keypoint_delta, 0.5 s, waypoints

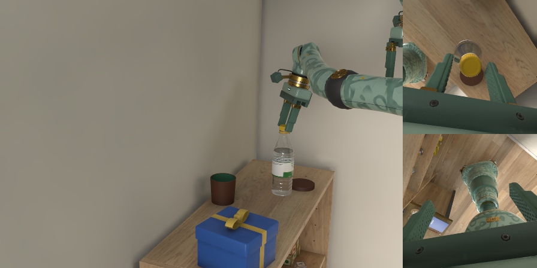R 551 218 1315, 0 100 0, 94 0 34, 110. L 252 393 1429, -26 96 -6, -20 0 98, 48. Camera 1663, 0 28 96, 100 0 0

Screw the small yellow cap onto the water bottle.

R500500500 L500500502508499447491499543
